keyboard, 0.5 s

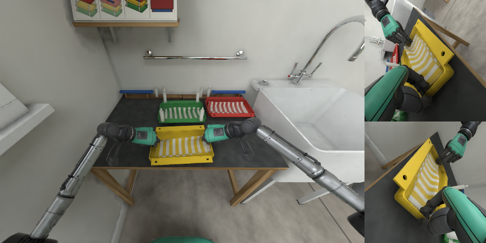R 131 483 369, -1 91 42, -100 -1 1, 0, tips 15 36 125, 24 48 125, 8 50 125, -10 43 56, -22 42 51. L -146 486 355, -1 91 42, -100 1 -5, 0, tips 15 -39 124, 24 -52 124, 6 -52 125, -10 -41 57, -21 -41 51. Base. Head 0 33. Camera 510, 0 69 73, 100 0 0

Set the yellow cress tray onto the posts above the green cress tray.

R> r14 thumb 0 -3 2 index 1 1 0 middle 0 1 1 L> r15 thumb -1 3 1 middle 0 -1 1 ring -1 -2 0
